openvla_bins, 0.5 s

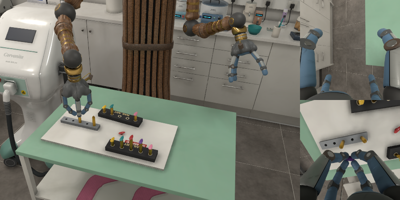R -348 57 1347, -4 84 55, 29 53 -79, 17, tips 0 -18 179, 19 -1 179, -1 18 179, -18 0 179. L 500 -125 1394, 21 98 3, -91 21 -35, 195, tips 0 110 179, 110 0 179, 0 -110 179, -110 0 179. Base. Camera 1721, 4 -83 -55

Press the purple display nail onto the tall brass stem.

171 121 137 125 182 165 3 128 128 128 128 128 128 128 128 128 128 128 128 128 128 128 128 128 128 255 128 128 128 128 128 128 128 128 128 128 128 128 128 128 128
